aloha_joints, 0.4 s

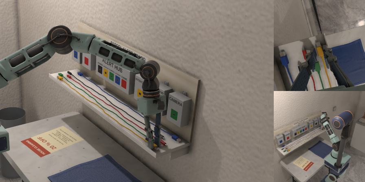R joints 13 56 -46 64 31 65 39, 544 -422 24, 0 -21 -98, -100 1 0, 22. Torso joints 409. Base. Camera -378 -1409 835, 58 70 -41, 79 -61 7
[0.221, 0.980, -0.809, 1.113, 0.539, 1.128, 0.673, 0.16, 0.409, 0.000, 0.000, 0.000]

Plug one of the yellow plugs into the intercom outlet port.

[0.221, 0.981, -0.809, 1.112, 0.539, 1.129, 0.673, 0.00, 0.409, 0.000, 0.000, 0.000]
